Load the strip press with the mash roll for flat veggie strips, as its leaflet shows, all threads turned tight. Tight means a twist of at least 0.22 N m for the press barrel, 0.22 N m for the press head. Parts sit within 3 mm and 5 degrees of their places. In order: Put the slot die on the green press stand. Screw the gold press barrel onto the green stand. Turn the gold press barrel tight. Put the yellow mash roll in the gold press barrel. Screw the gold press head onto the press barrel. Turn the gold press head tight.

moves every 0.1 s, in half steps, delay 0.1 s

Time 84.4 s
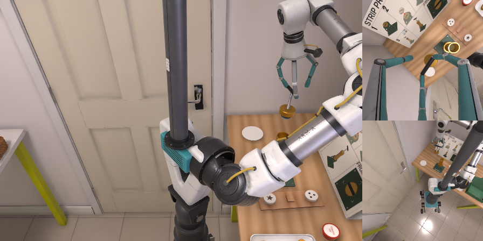C540 R593660477522598503405522480065t500463699i535519700m464519700e599604390

R458486406501522487500
R458494406501522487500i470495494m531495493
R461498413501522487500e485482433
R463498424502520489500i469495493m532495493
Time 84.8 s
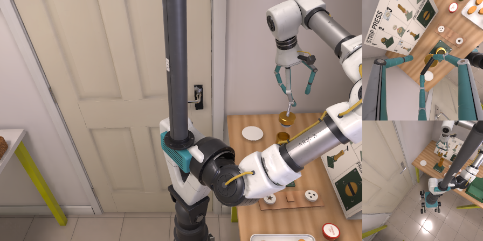C540 R586656460530595501405530493065t500463699i535519700m464519700e597600379

R471498440501518490500i468495493m533495493
R478498459502514492500
R488498477i467495493m534494492
hold
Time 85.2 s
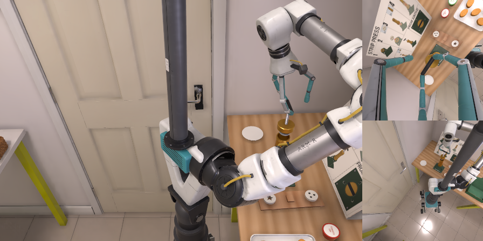C540 R583656450536593500407536502066t500463699i535519700m465519700e594597371

Ri466494492m535494492
Ri465494492
Rm536493491
Ri464494492m537493491
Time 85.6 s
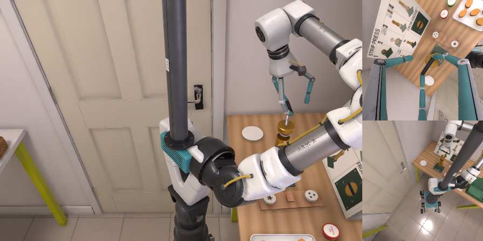C540 R582656449536593499407536503065t500463699i535519700m465519700e594597370

Ri464494491
Ri463494491m538493491
R496498500500502500500m538493490
Ri462494491m539492490
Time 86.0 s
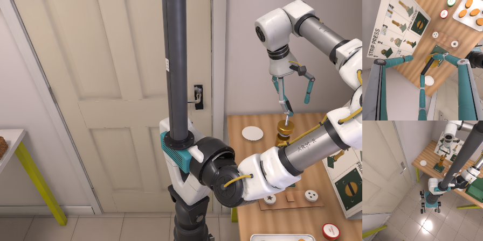C540 R582656449536593499407536503065t500463699i535519700m465519700e594597371

R494502502i461494490m540492490
R494504502
R493506500i460493490m541492489
R496504500
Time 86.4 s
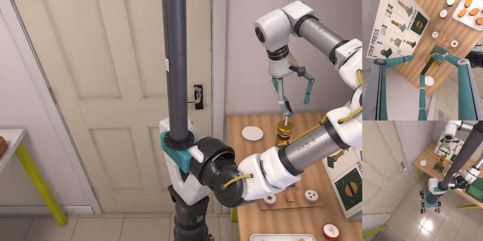C540 R582657450536593499407536504065t500463699i535519700m465519700e594597371

R496504500i459493489m542492489
hold
R496500500i458493489m543492488
Ri457493489
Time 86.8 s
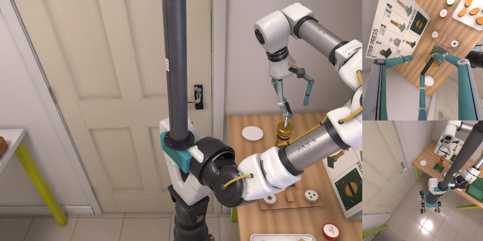C540 R582658449536593499407536504065t500463699i535519700m465519700e594597371

hold
Ri456493488m544491488
hold
Rm544492488
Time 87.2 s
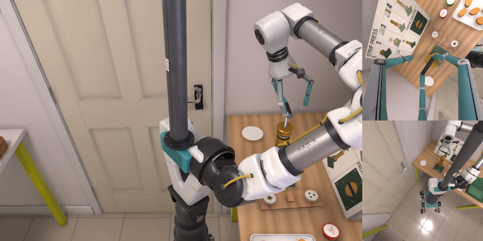C540 R582658449536593499407536504065t500463699i535519700m465519700e594597371

R496498500i455493488
R496500500
R496504500
R496506500m545492488
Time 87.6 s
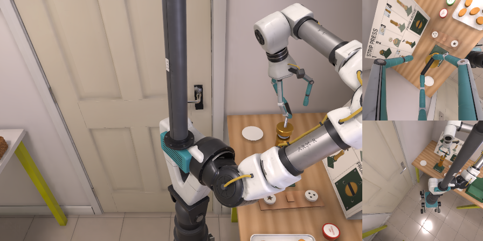C540 R582659449536593499407536504065t500463699i535519700m465519700e594597371

R497508502
R498506501m545493488
R497504499
Ri455493488
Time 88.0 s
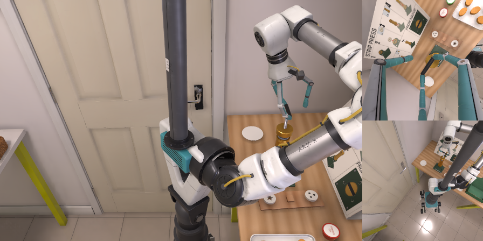C540 R582660450536593499407536504065t500463699i535519700m465519700e594598371

R496498500
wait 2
R496504500
R497514499i455494488m545493488
R498520501
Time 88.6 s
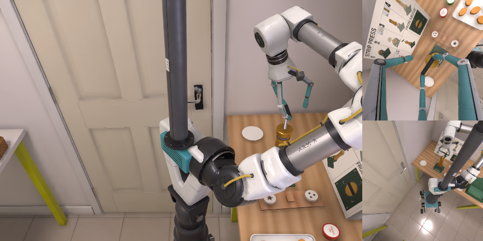C540 R582661449536593499407536504065t500463699i535519700m465519700e595598371

R498522501
R496522500
R496520500i454493488m546494488
R496514500
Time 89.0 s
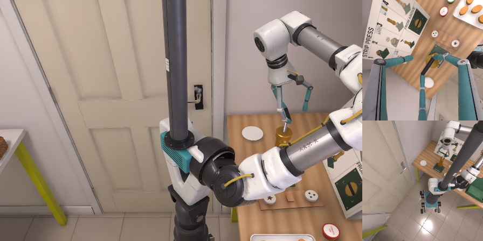C540 R582664449536593499407536504066t500463699i535520700m465520700e596599372

hold
Ri454494488
hold
hold
R501502502500500514500t500493500i460498490m540497490
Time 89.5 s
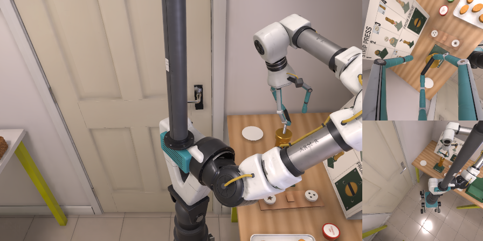C540 R582666449536593499407536504065t500463699i535519700m465520700e596599372

R504504502500500526500t500490500i463500491m536500491
R507504500501500538500t500491500i464501491m535501491
R507506500501500542500i465502491m534501491e538552466
R506506501502500544500i466502492m533501492
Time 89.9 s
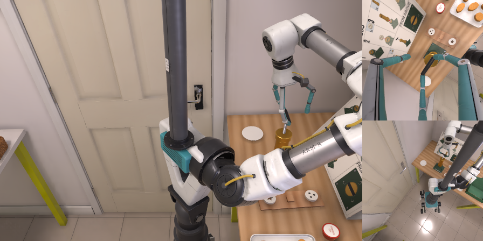C540 R583667449526597499403526504072t500454699i535520700m465520699e600603370

R503508501501500542500i468503492m532502492
R489514502502500532500i469503493m531502493
R477522501i470504493m530503494
R468542502i471504494m529503494
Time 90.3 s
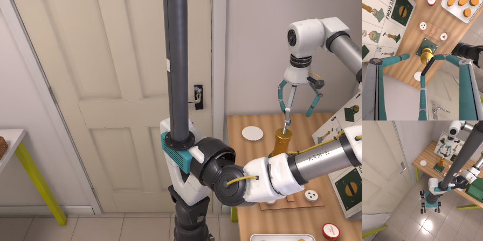C540 R583668449504600500400504505073t500453699i535521698m465521698e605611366

R466562503t500503500i482502498m517501498
R478582502t500505500i514496504m487497503
R491590501i524498506m476498506
R497584499i518499503m483500503e519532493
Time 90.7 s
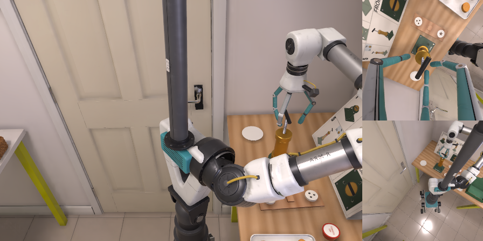C540 R579677450500600500400500504055t500455699i519522696m481521696e607614367

R497568499500492500500m492500501
R496540500500454500500
R496520500500408500500
R496506500500374500500e520538501
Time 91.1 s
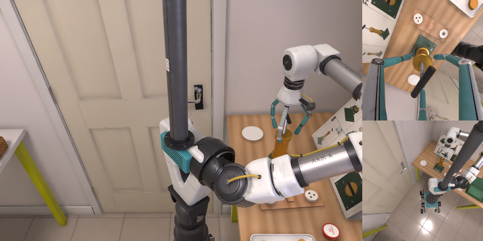C540 R579688450500600500400500498072t500457699i536521699m464521700e610618367

R497502499500356500500
R497498499502350499500
R497498499499348498500e519538504
R498498501501348497500
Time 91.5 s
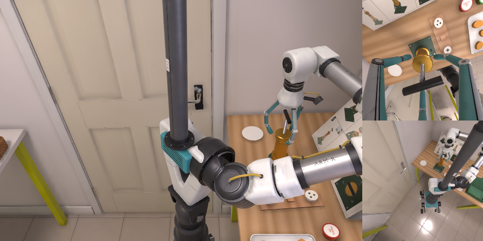C540 R578690450500600500426500433072t500457699i536521699m463521700e613624368

R496498500499348498500
R496498500500348500500e515536505
R497498502500348500500
R497498502500348500500
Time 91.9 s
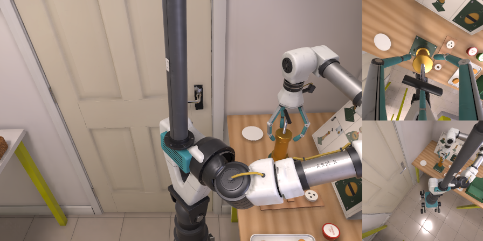C540 R579689450500600500500500400072t500457699i536521699m463521700e615630370

R496498500499356498500
R497498502499394498500
R497498499500438500500
R497498499500474500500
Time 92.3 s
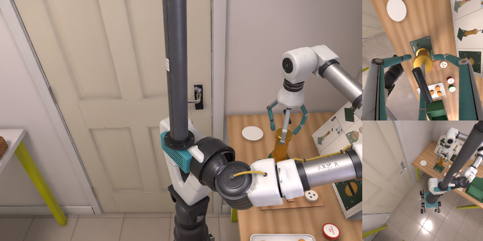C540 R579690450500600500570500428072t500457699i536521699m463521700e617635373

Rt500503500i498499500m503499500
Rt500505500i496498500m504497500
Rt500505500m504497500
Rt500505500i496498500m504497500
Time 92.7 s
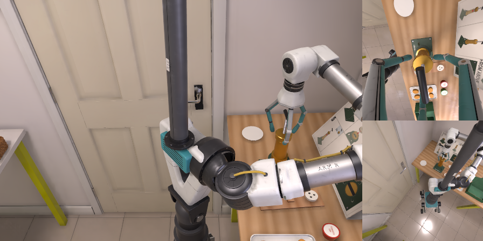C540 R579690450500600500578500437067t500460699i535520699m466520700e618636373

Rt500505500i496498500m505498500
Rt500505500i496498500m505498500
Rt500505500i496497500m505498500
Rt500501500i500499500m501499500
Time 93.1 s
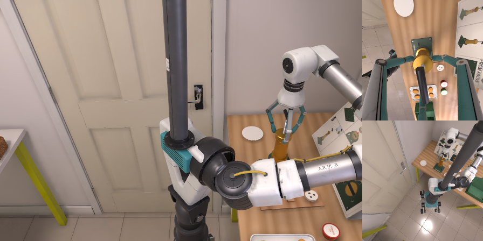C540 R579690450500600500578500437055t500467700i530518700m471517700e618636373

Rt500510498i487492497m514492497
Rt500521494i473485492m527484491
R497498502500506500500t500529491i464480487m536479486e499498491
R497498502500542500500e496488486
R497496502500584500500t500527492
R498496501500616500500t500526492i466479487
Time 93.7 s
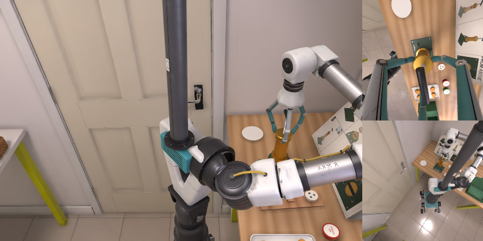C540 R579690450500600500574500433051t500469699i528517699m473516699e618635373

R497496499500632500500e490474478
R497498499502638499500
R496496500502640499500
R496496500502640499500e486468478
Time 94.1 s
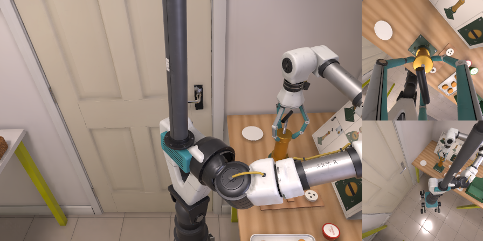C540 R579690450500600500507500400051t500469699i529517699m473516699e616631371

R496498500501640502500
R497496499501640502500
R497496499501642502500i464481487m533479487
R496496500500642500500e484468482
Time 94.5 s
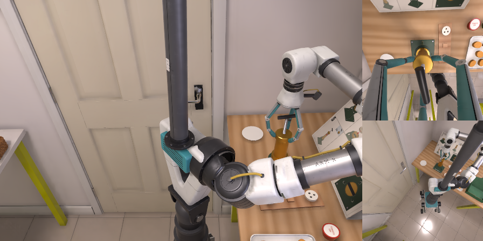C540 R579690450500600500436500423051t500469699i529516699m474516699e614626369

R496496500500642500500
R494496499502640499500
R494498499502640499500e479468482
R496498500500640500500
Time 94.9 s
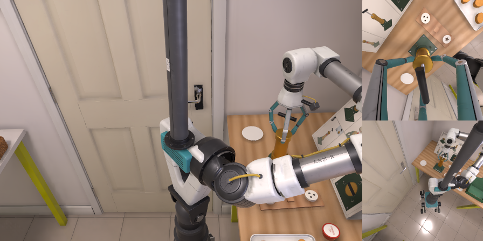C540 R579690450500600500401500489051t500469699i528516699m473516699e611620367

R494496502500640500500
R494496502500640500500e477464486
R494496502502634499500t500521495i474485492m526485492
R494496502502604499500t500507499i491495498m509495498
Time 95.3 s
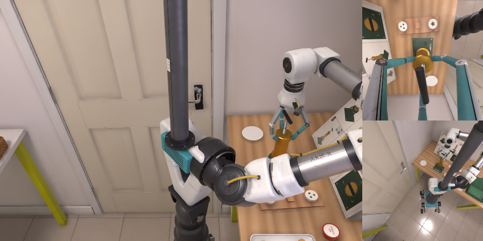C540 R579690450500600500415500553051t500468699i528516699m473515699e607615366

R494496502500568500500t500499500i500501500m499500500
R496496500500534500500t500499500i501501500m499501500
Rt500499500i501501500m499501500
R496498500t500499500i502501500m499501500
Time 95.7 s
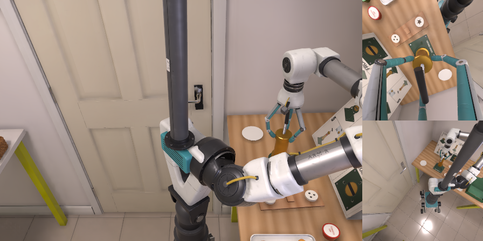C540 R579690450500600500449500586056t500465699i530517699m471517700e605611365

R496498500500502500500t500495500i505503500m495503500
Rt500493500i505503500m494504500
Rm495503500
Rt500498500i502501500
